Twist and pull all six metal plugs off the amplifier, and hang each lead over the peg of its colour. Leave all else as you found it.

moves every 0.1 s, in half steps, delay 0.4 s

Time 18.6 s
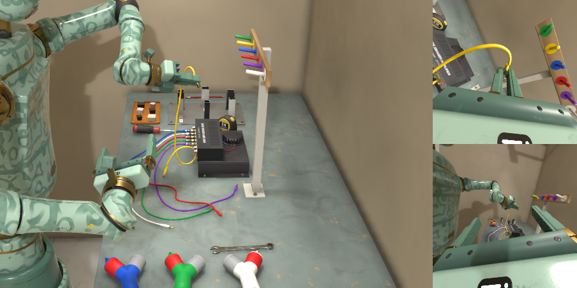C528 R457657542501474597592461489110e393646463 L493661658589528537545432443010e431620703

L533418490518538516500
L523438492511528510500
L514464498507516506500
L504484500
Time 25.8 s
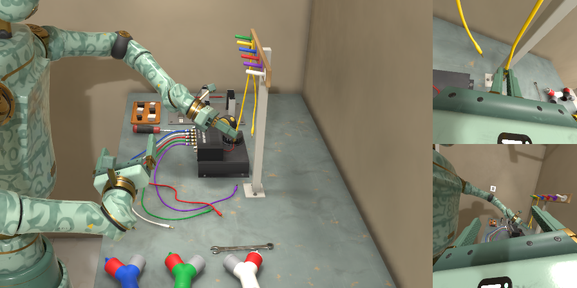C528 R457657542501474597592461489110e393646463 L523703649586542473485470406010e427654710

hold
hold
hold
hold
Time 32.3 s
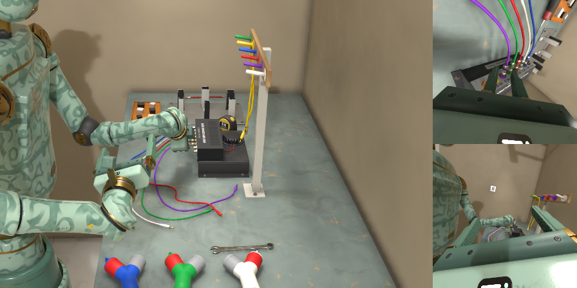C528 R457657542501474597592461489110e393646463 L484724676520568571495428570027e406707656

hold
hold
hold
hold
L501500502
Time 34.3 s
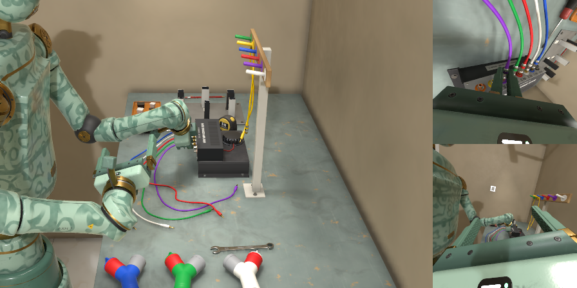C528 R457657542501474597592461488110e393646463 L487729681522581554495446584010e407707660

L490498502573500507500
L490496502573500507500e509494500
L489496500561500506500
L491498500512500503500
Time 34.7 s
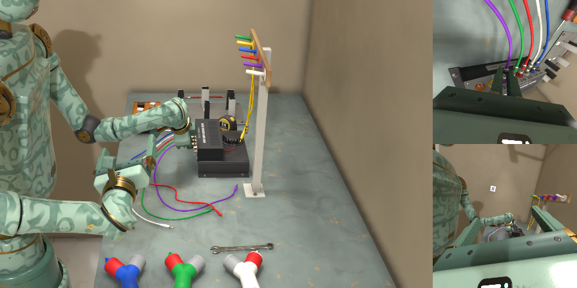C528 R457657542501474597592461488110e393646463 L486729681521576562494438578010e406707660

L488502498458498499500
L488504498431498497500
L488504498427498497500
L493504499429498496500e493502494
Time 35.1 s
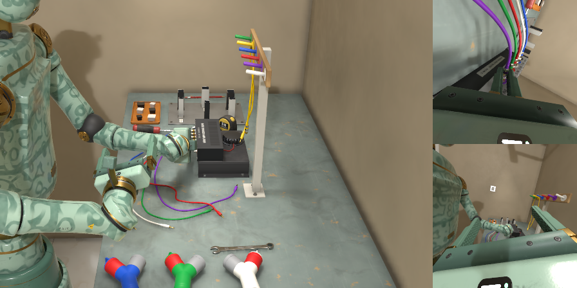C528 R457657542501474597592462489110e393646463 L486729681520541589497409542010e408706661

L497504499439498496500
L498502501488498498500
L497500503543498503500
L495498504570500505500
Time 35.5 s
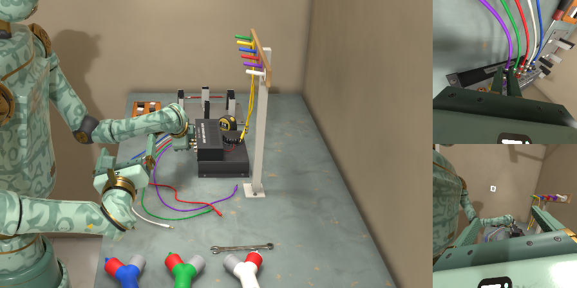C528 R457657542501474597592461489110e393646463 L484729681521578559495441580010e405708660

L494496502574502505500
L492496501574502505500e507496506
L489494500568500505500e507496501
L480494500543500503500
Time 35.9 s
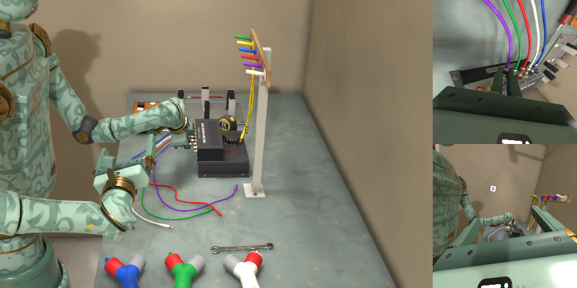C528 R457657542501474597592461489110e393646463 L484729681521576561495438578010e405708660

L475498498
L482500499
hold
hold
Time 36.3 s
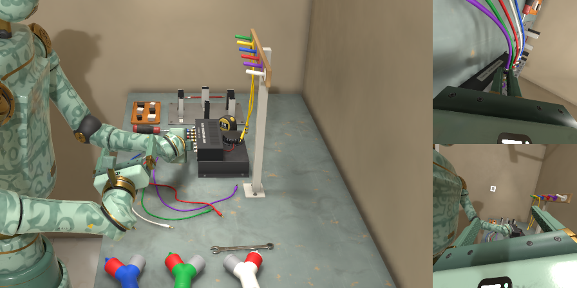C528 R457657542501474597592461489110e393646463 L482729681519537591498408539010e406707660

L500498500
L497494499502502499500
L498480494506510504500
L499462487513522510500
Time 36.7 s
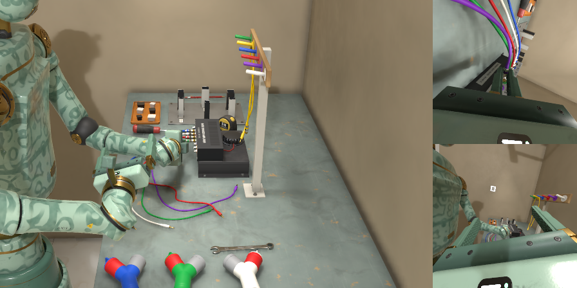C528 R457657542501474597592461489110e393646463 L479729681519535592498407536010e403709660

L498440479519534514500
L496424471524542516500
L495418469527544517500e493494564
L499416468528544519500
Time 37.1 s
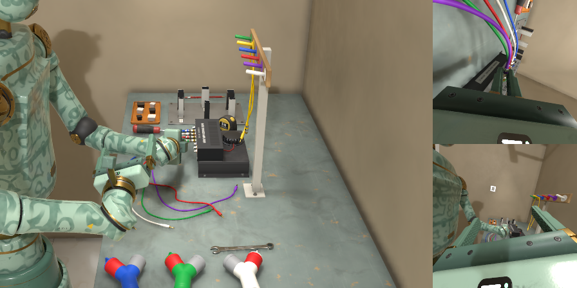C528 R457657542501474597592461489110e393646463 L479726680523533591502406534010e402709661

L506416463528546519500
L509414457528546519500
L517412449528546519500
L525410443528546519500e551454543
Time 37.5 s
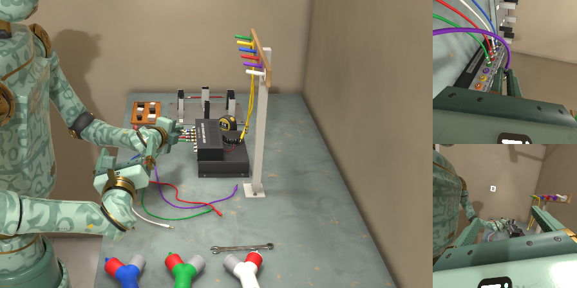C528 R457657542501474597592461489110e393646463 L478710673548522585521403513010e399710672

L533408435527548517500
L539406429528548519500
L543406423526548519500
L546404419526548519500
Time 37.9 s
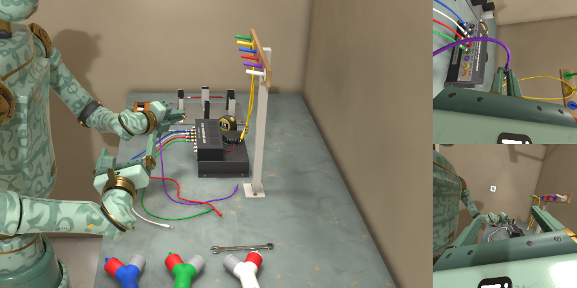C528 R457657542501474597592461489110e393646463 L481692663572515568535408484010e404705683

L546404419526548519500e575418502
L546404419528550519500
L545404417526550519500
L545404417526548519500
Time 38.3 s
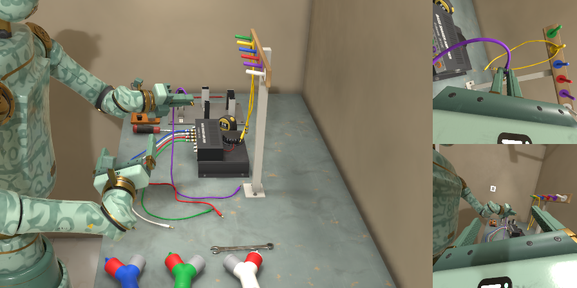C528 R457657542501474597592461489110e393646463 L489673648589515543536419454010e417693687

L542404416525550517500
L541404419525550517500
L538408422523546518500
L534416428522542516500
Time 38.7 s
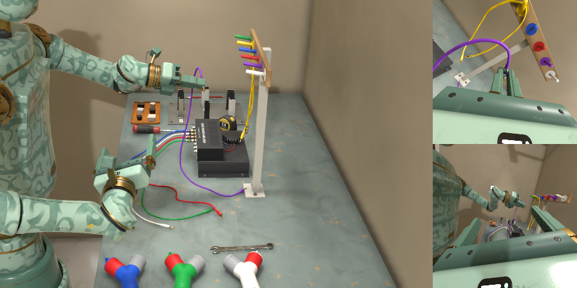C528 R457657542501474597592461489110e393646463 L498654631596523515526436428010e432675686

L526436445516534513500
L517456464509522507500
L508474483503512503500
hold
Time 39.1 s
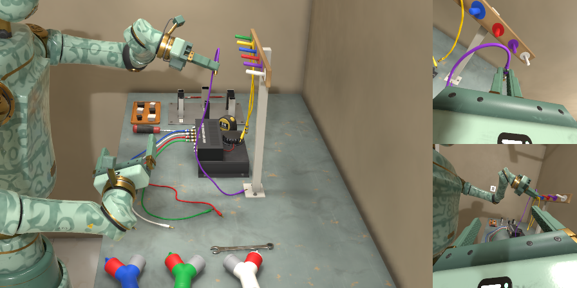C528 R457657542501474597592461488110e393646463 L507635614593536488507453412010e442653682

hold
hold
hold
hold
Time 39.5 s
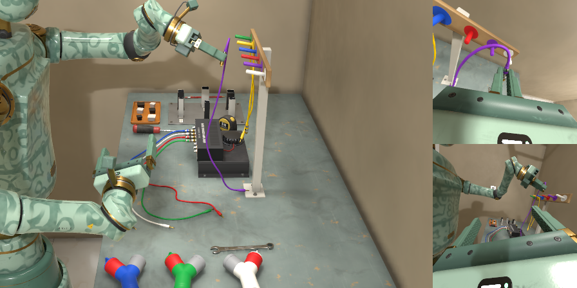C528 R457657542501474597592461489110e393646463 L511627607588542478497459409010e445643677

hold
hold
hold
hold
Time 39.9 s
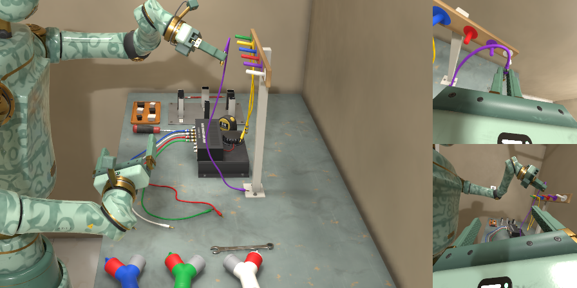C528 R457657542501474597592461489110e393646463 L511627607588541478496459409010e445643677

hold
hold
hold
hold
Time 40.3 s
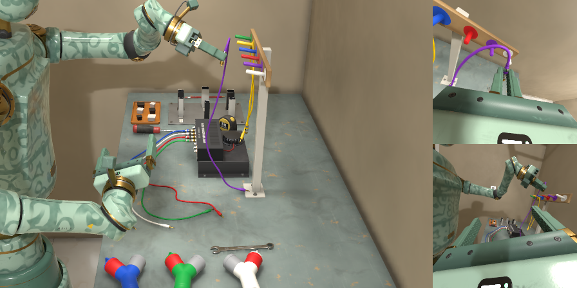C528 R457657542501474597592461489110e393646463 L511627607588541478496459409010e445643677

hold
hold
hold
L512496493
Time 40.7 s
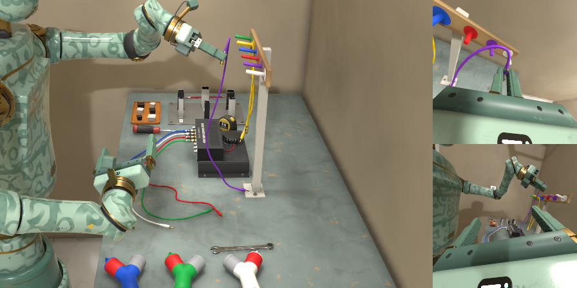C528 R457657542501474597592461489110e393646463 L511627607588541478496459409010e445643677

L530492483
L546490480
L558492483
L562496493502500499500
L558500503504500500500
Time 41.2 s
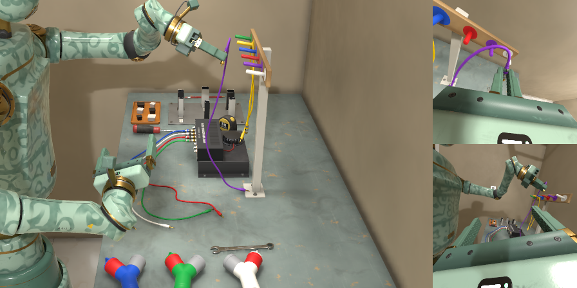C528 R457657542501474597592461489110e393646463 L512627607588542478497459409010e445643676

L541508508512504503500
L521520513522510506500
L506528513527512508500
L499536513528512510500
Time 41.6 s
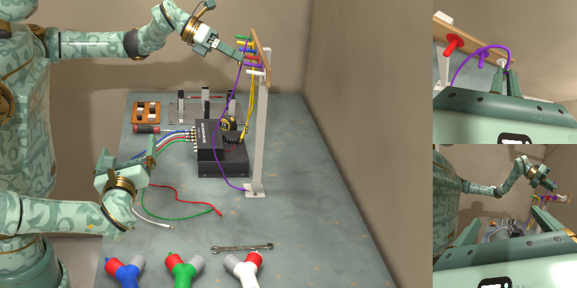C528 R457657542501474597592461488110e393646463 L524626603588542478497460409010e446639670

L499546507520510506500
L499558503512508502500
L497568497504508498500
L494572492498510496500
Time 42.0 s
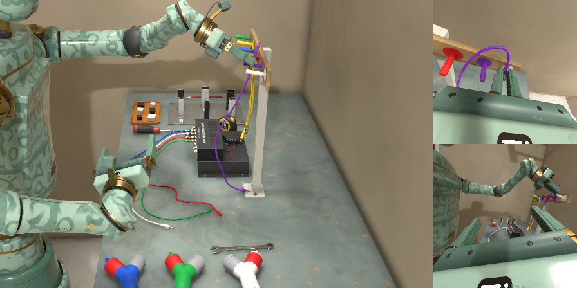C528 R457657542501474597592461489110e393646463 L530630606585549480493473404010e446637668

L491578480486512493500
L489584470476514489500
L489590465473514488500
L491594465476512489500
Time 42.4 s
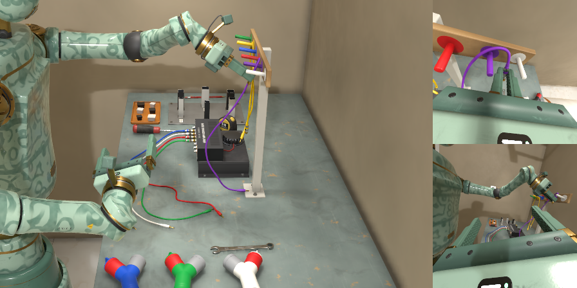C528 R457657542501474597592461489110e393646463 L529642606583553479487482402010e446642671

L494598466481508491500
L496602471488506492500
L499604477493504494500
L499604487497504497500
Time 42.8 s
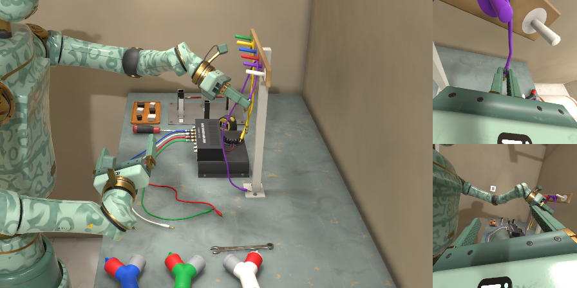C528 R457657542501474597592461489110e393646463 L527660601583543465477470407010e443658676

L497600512502504499500
L497592538506502499500
L497570549509502500500
L498544545507502501500
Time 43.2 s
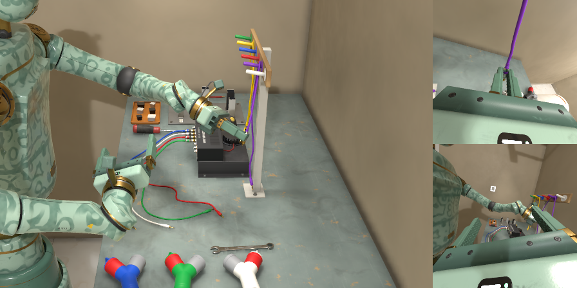C528 R457657542501474597592461489110e393646463 L527681595584535457471463412010e437673674

L499522527
L500508509503500501500
hold
hold
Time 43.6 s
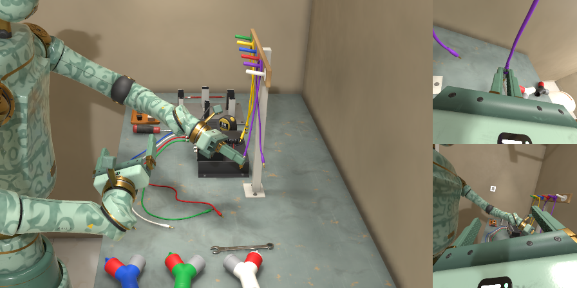C528 R457657542501474597592461489110e393646463 L526700601583535457469466411010e433680677

hold
hold
hold
L500496500
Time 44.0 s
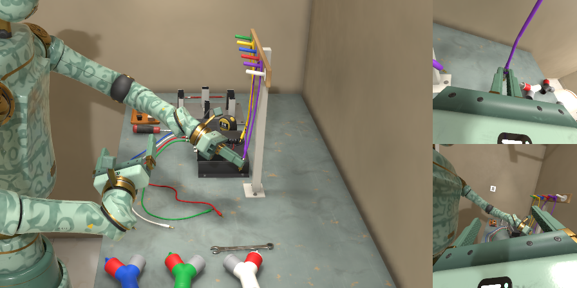C528 R457657542501474597592461488110e393646463 L526703604583537457468468411010e432680680

hold
hold
hold
hold
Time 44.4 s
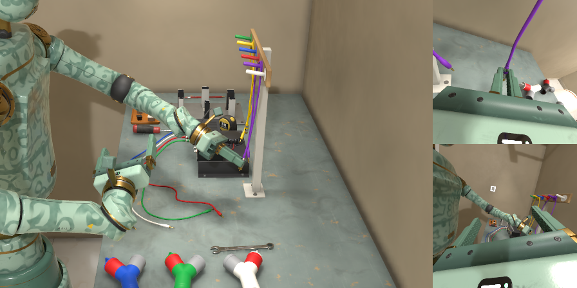C528 R457657542501474597592461489110e393646463 L526703604583537457468468411010e432680680

hold
hold
hold
hold
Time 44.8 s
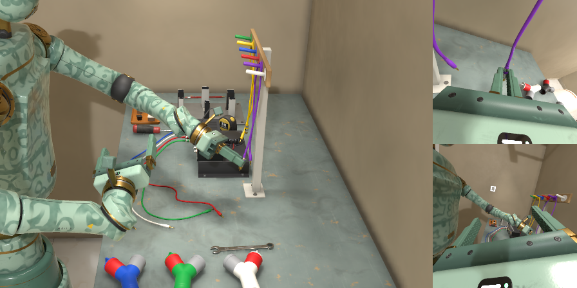C528 R457657542501474597592461489110e393646463 L526703604583537457468468411010e432680680

hold
hold
hold
hold
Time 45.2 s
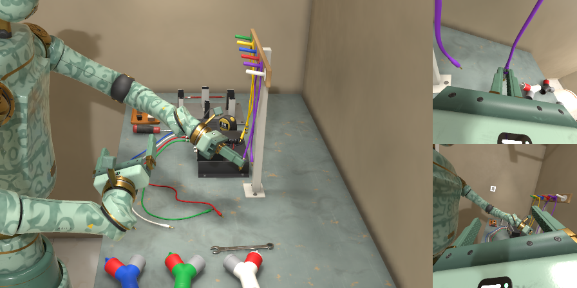C528 R457657542501474597592461489110e393646463 L526703604583537457468468411010e432680680

hold
hold
hold
hold
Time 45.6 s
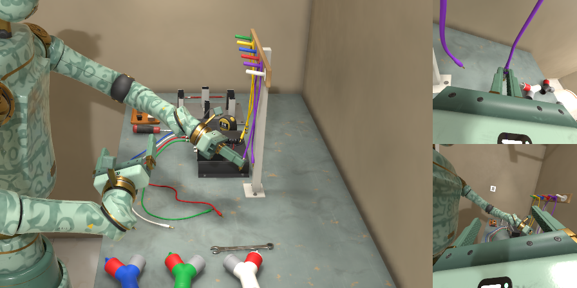C528 R457657542501474597592461489110e393646463 L526703604583537457468468411010e432680680

hold
hold
hold
hold
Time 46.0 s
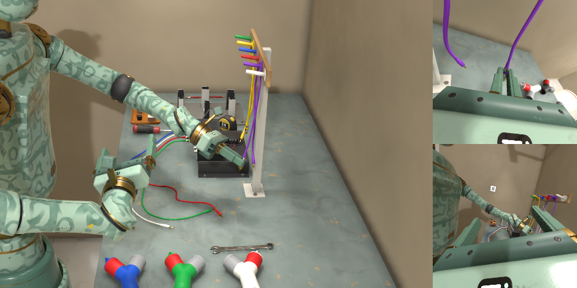C528 R457657542501474597592461489110e393646463 L526703604583537457468468411010e432680680

hold
hold
hold
hold
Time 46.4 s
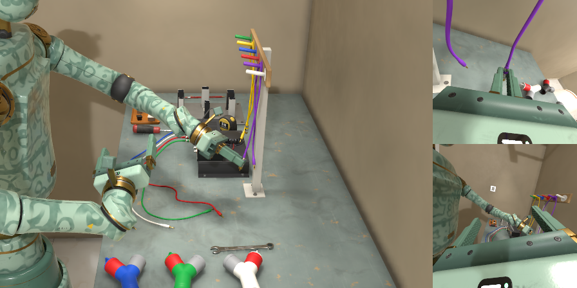C528 R457657542501474597592461489110e393646463 L526703604583537457468468411010e432680680

hold
hold
hold
hold
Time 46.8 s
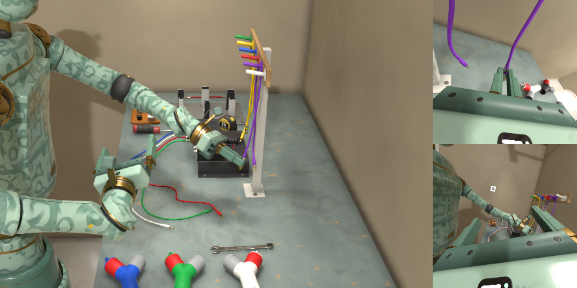C528 R457657542501474597592461489110e393646463 L526703604583537457468468411010e432680680

hold
hold
hold
hold
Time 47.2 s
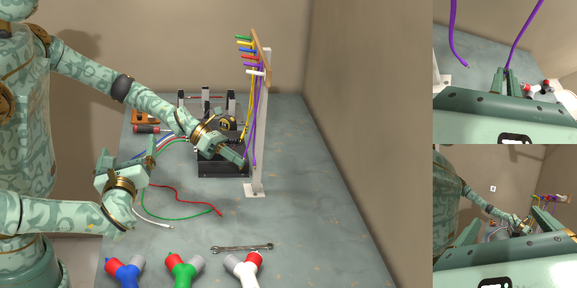C528 R457657542501474597592461489110e393646463 L526703604583537457468468411010e432680680

L498500501500500500517
hold
hold
hold
L495498498497498499500
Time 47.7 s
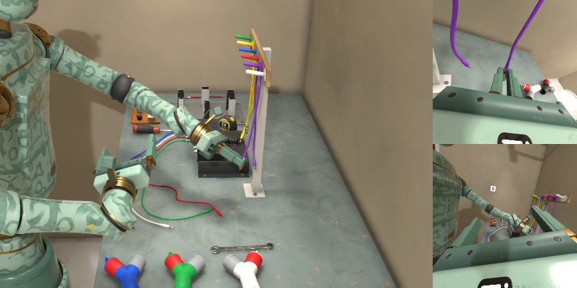C528 R457657542501474597592461489110e393646463 L526703604583537457468468411010e432680680

L475494498490488498500
L451490497483476496500
L428486499474464496500e429594468
L417484505469456494500e413602451
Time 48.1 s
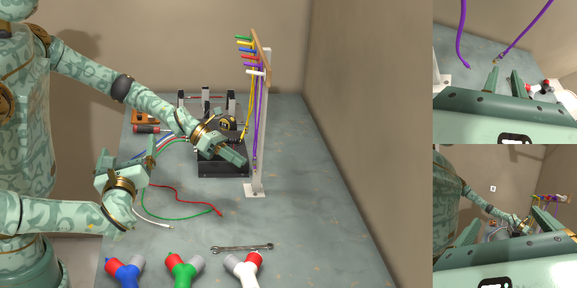C528 R457657542501474597592461489110e393646463 L526703604583537457468468411027e432680680

L425488524466452493500
L441494541465450494500
L456502559465450494500
L465508570466450493500
